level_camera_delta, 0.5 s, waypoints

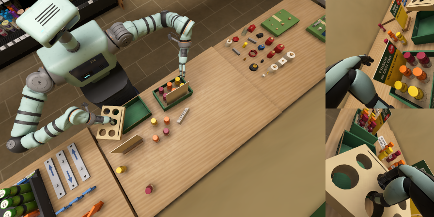R -367 831 203, -1 100 0, 100 1 -5, 8, tips 13 28 104, 19 49 105, 3 49 105. L 61 713 489, 0 100 0, 0 0 100, 81, tips 13 31 89, 18 -110 90, 3 -111 91. Base. Camera 956, -6 95 32, 100 6 0

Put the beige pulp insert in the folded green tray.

R571500559500565500492t501513495i499491496m500494497 L500500501500500500500t500500500i501500500m500500500 B500500500
